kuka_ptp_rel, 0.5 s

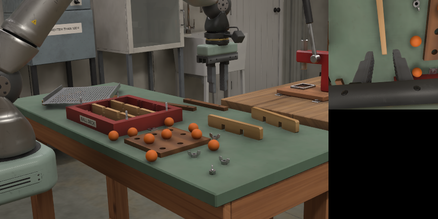R joints 11 34 -5 86 4 60 74, 596 -141 118, 0 0 -100, -100 1 0, 30. Torso joints 505. Base. Camera -273 -1049 369, 58 78 -24, 79 -61 -5

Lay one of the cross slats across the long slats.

PTP_REL {A1 -0.14, A2 -0.06, A3 -0.01, A4 0.07, A5 -0.08, A6 -0.03, A7 0.17}
SET_base({forward 0.1, left -50.8, turn_left 0.00})
